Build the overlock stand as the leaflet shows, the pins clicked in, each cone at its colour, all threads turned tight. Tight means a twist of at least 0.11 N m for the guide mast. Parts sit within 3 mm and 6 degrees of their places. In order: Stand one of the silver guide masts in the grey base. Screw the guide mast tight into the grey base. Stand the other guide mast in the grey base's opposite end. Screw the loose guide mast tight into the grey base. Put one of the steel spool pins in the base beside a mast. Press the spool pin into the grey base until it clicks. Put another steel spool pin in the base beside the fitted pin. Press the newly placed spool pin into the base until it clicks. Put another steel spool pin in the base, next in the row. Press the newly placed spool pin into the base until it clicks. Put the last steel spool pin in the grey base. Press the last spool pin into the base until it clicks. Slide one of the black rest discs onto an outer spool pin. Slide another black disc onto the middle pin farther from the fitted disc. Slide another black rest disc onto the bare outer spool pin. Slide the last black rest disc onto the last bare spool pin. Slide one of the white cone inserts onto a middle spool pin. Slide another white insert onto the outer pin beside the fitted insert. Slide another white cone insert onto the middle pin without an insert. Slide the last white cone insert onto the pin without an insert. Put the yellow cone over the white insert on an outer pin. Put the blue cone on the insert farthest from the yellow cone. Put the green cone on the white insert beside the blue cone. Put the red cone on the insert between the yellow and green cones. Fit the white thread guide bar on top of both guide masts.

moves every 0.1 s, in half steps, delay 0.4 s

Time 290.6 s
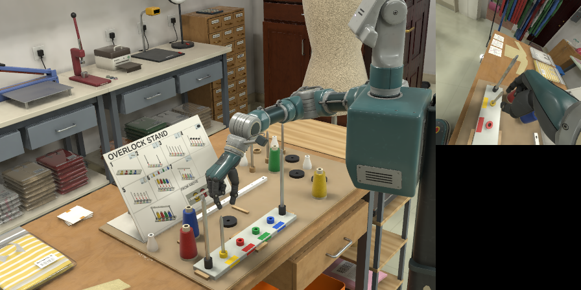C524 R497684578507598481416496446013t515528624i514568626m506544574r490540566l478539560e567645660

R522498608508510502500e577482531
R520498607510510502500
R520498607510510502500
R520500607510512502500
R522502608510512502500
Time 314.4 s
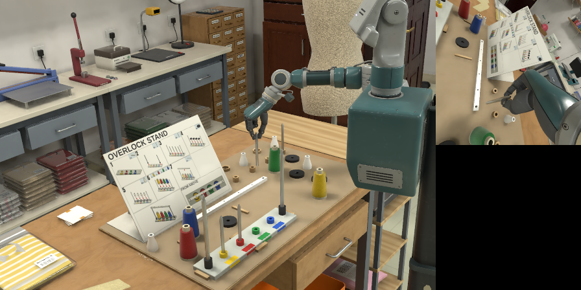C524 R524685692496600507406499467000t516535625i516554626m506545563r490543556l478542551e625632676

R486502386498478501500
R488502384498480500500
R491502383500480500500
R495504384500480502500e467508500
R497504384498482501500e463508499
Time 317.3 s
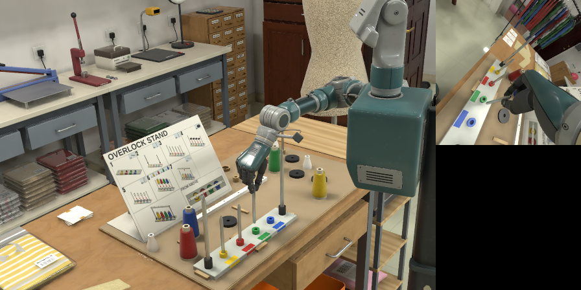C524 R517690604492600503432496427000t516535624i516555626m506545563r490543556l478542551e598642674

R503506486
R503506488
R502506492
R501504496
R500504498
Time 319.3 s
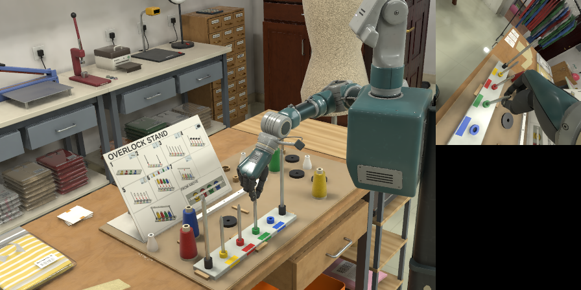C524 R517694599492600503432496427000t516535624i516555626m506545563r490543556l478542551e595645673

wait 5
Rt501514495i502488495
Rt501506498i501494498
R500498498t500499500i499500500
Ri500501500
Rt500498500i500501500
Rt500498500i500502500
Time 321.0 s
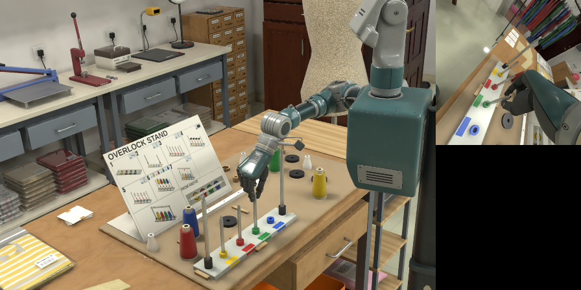C524 R517694599492600503432496427005t515532625i516558626m506545563r490543556l478542551e595645672

Rm500500502l500500502
R501492496m500500502r500500502
R501480496r500500502
R501468496m500500502r500500502l501500501
R501462496m500500502r500500502l501500501
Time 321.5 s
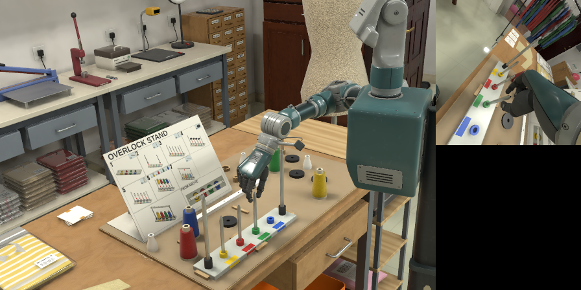C524 R517694599492600503432496427010t515529625i515565625m506543571r490541562l478540556e595645672

R496468493
R489480487r500499501l500499501
R486492482
R488504483r500499501
R495512488
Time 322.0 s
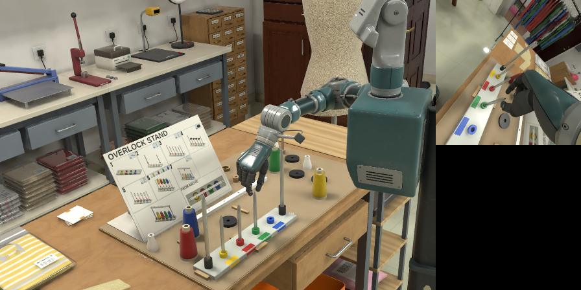C524 R517687599491600503432496427010t515529625i515564625m506543574r490541565l479540558e595643673

R501514494
R504514499
R506516501
R504516501
R504520501
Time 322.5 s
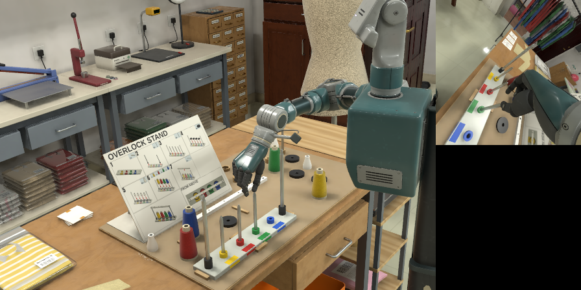C524 R514687596492600503432496427009t515529624i515564625m506543574r490540566l478539559e590643672

hold
R502514499t501497501
Rt502495501
hold
R502510499t503494501
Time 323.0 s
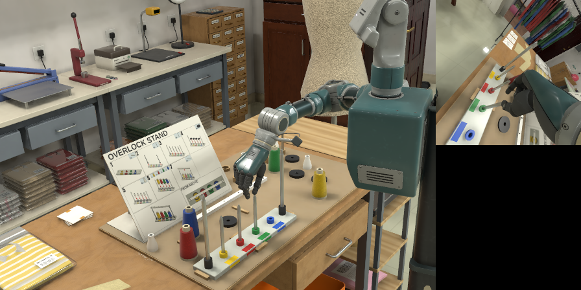C524 R515690597491600503432496427006t514532624i515564625m506543574r490540566l478539559e591645672

R502496499t503494502
R502476499t503492502i500502500
R503460507t501493501
R506454518500502500500t499499500
R512460546498508500500t498502499
R517468576499514498500
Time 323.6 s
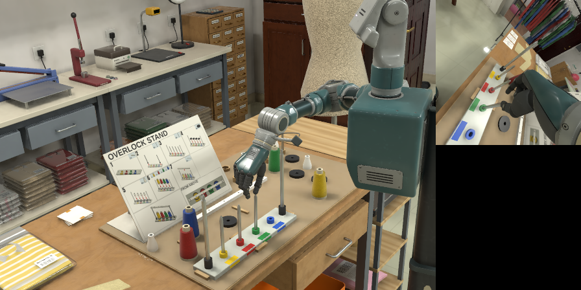C524 R515689597492600503432497427011t516528624i515564625m506543574r490540566l478539559e591644672

R520478597499518498500
R521486602499522498500t500501500e589470515
R521492604497524497500e585472508
R523496604497524497500e582474503
R523498604497524497500
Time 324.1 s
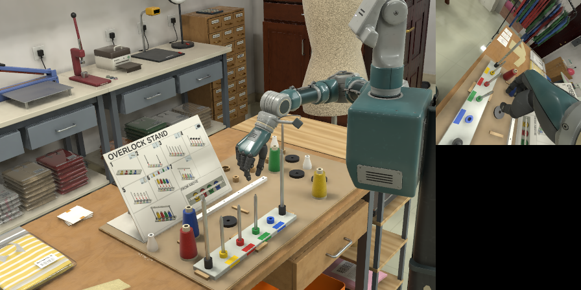C524 R518679610493600503427497432013t515526624i516566625m506543574r490540566l478539559e600638675

R523500604497526495500
R523502604497528495500
R525504603497530497500
R525504603498530500500
R525504603497530497500
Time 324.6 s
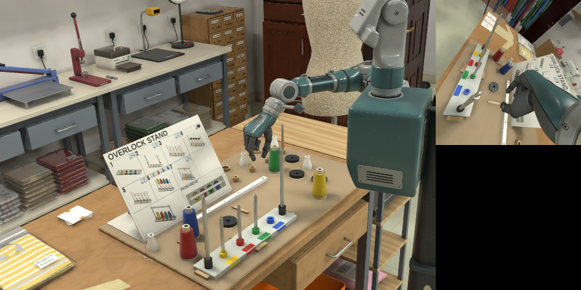C524 R524677638496600500414496449012t515527624i516566625m506543574r490540566l478539559e621632677

R527506605497530497500
R527506605497530497500
R527506603496530499500
R527508601496530499500
R527508601496530499500
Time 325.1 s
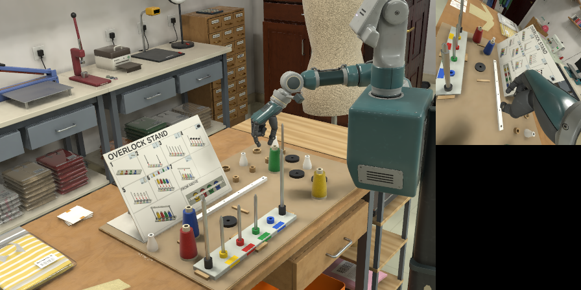C524 R531679666498600497403497474012t515527624i516566625m506543574r490540566l478539559e635628675

R527508603496530499500
R527508603496530499500
R529510602498528500500
R530510600498526500500
R529510602498526500500e478504507
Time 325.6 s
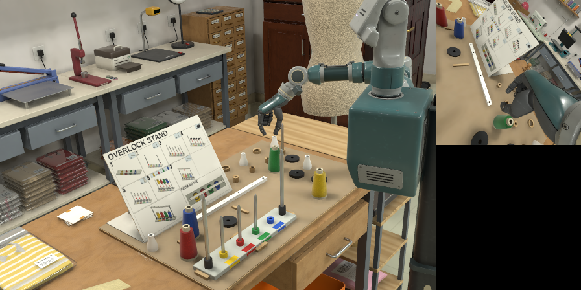C524 R537681692498600493400498499012t515527624i516566625m506543574r490540566l478539559e640627673

R529512602498526501500
R531510602498524501500
R533514596498520500500
R533516594498520500500
R529514579498516501500
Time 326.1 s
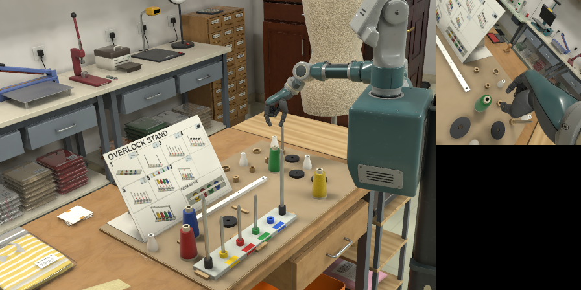C524 R545684723496599489404499527012t515527624i516566625m506543574r490540566l478539559e637628674

R524512557500510500500
R516506528502506500500
hold
R503498497
hold
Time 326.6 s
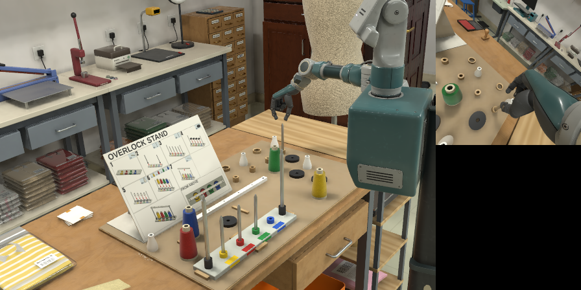C524 R553688747493599487410499543012t515527624i516566625m506543574r490540566l478539559e625632676

hold
R499506496
R501516496
R501528494
R501540494
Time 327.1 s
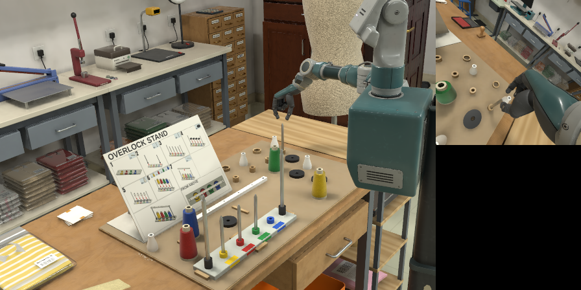C524 R554689750492599488411499545012t515527624i516566625m506543574r490540566l478539559e621633676

R501540496
R501532496
R501516494500500498500
hold
R501498494
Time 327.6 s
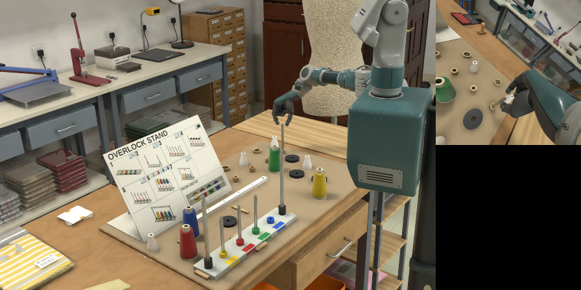C524 R554696750492599488411499545012t515527624i516566625m506543574r490540566l478539559e620636676

Rt500501500
Rt500505500i500497500
hold
Rt500504500i500496500
Rt500504500i500496500
Rt500504500i500496500
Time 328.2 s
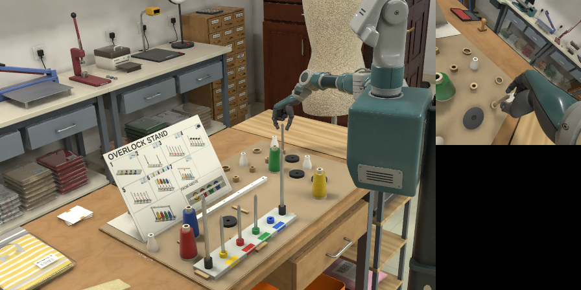C524 R554700750493599488411499545012t515528624i516566625m506543574r490540566l478539559e618638676

Rt500504500i500496500
Rt499504500i500496500
Rt500504500i501496500
Rt500501500i500499500
Rt501506498i501494498m500500499r500500499
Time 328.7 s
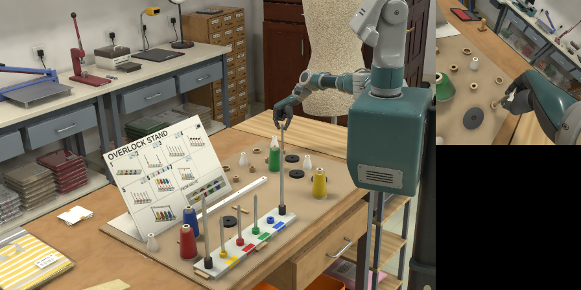C524 R554700750493599488411499545002t515535624i516560625m506543574r490540566l478539559e618638676

Rt501511496i501489496m500500497r500500497l501501498
Rt501514495i502487495
Rm500500497r500500497l501501497
R501496494i502486495m500500497r500500497
Rt502513495m500500497l500500498
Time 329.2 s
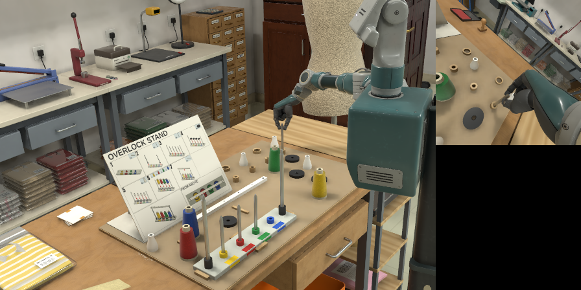C524 R554700750493599488411499545000t515537624i516558625m506543574r490540566l478539559e618638676

Rm500500497r500500497l500500498
hold
Rm500500497r500501497l500501498
hold
R501494494m500500497r500501498l500501498
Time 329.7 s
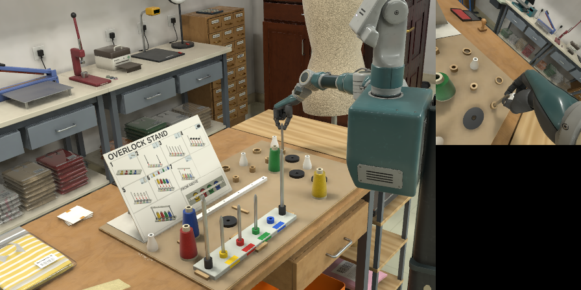C524 R554700750493599488411499545000t515538624i516557625m507543569r490540561l479540555e618638676

hold
hold
Rm500501498r500501499l500501499
hold
R501492494
R501478494r500501499
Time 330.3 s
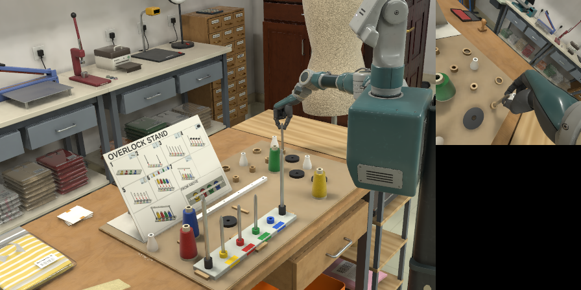C524 R554700750493599488411499545000t515538624i516557625m507544564r490541557l478541552e618638676

R502462492
R503452488500498500500
R505452479500494500500e518476502
R508454459500488500500
R508460432500482502500
R510468408500476502500
R509474393500472502500
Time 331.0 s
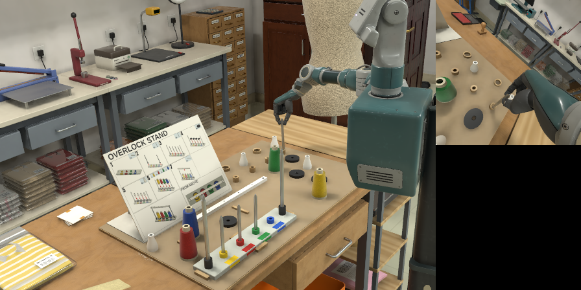C524 R554693749493599488410500544000t515538624i516557625m507545563r490542556l478542551e621635676

R504480386500468500500
R499486385500466500500
R495490384500464502500
R492492385500462502500
R488496386500460502500
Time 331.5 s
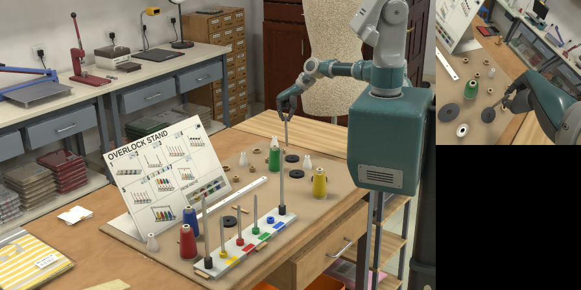C524 R557684731495599487404499528000t515538624i516557625m507545563r490542556l478542551e638627673

R485498388500460500500
R483500389498460500500
R480500393498460501500
R476502394498460501500
R474502393500460500500
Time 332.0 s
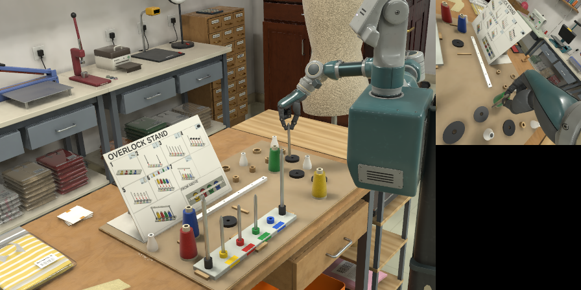C524 R555682701499599488400498495000t515538624i516557625m507545563r490542556l478542551e649622670

R470504394500460500500
R468504394500462502500
R464506393498462501500e451522517
R462508392498462500500
R457508393500464500500
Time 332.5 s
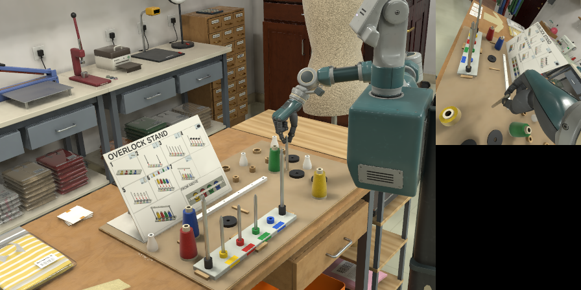C524 R549683673503599488409498459000t515538624i516557625m507545563r490542556l478542551e646624671

R455510393500466500500
R453512394500466502500
R452512400500470502500
R458514410500476500500e418528499
R467514424500482500500e429520496
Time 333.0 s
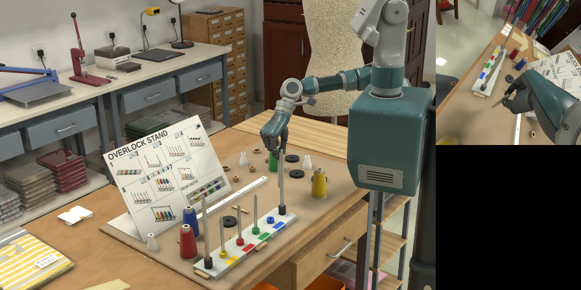C524 R539685646507599489428498430000t515538624i516557625m507545563r490542556l478542551e632631675

R479512442500486500500e451512497
R489508460500492502500e470512495
R496502481500496502500
R502502492
hold
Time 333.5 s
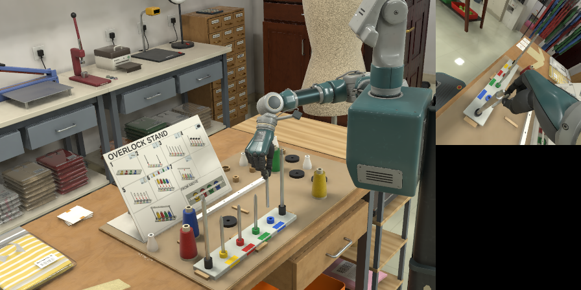C524 R528689622510599491448498415000t515538624i516557625m507545563r490542556l478542551e609640676

hold
hold
hold
R500500498
R500500500
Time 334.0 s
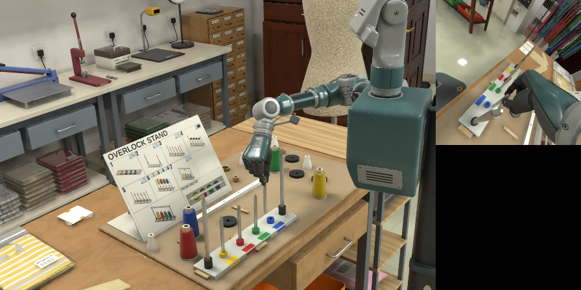C524 R526690617509599492452497412000t515538624i516557625m507545563r490542556l478542551e605641675

hold
hold
hold
R503500495
R506500491t503513496
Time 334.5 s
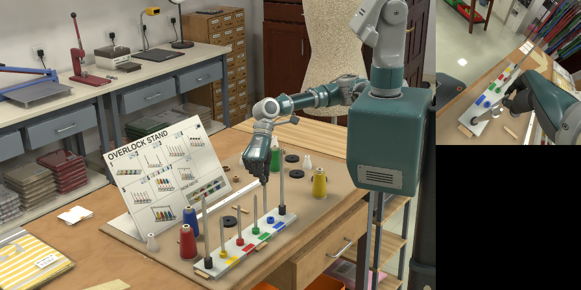C524 R526690617509599491452497412000t515538624i516557625m507545563r490542556l478542551e605641675

R509500490
R511500488
R511502488
R509502490
R509502490
R509502490
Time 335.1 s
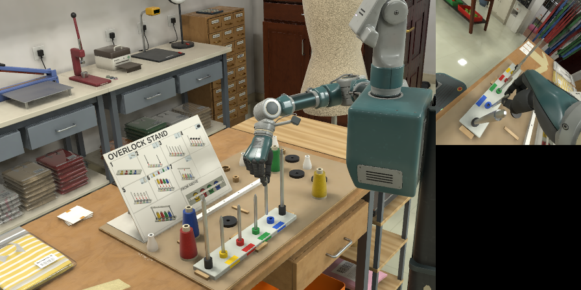C524 R527690616509599491452497412000t516537624i516557625m507545563r490542556l478542551e605641675

R509504490
R506504493
R501504496
R500504498
hold
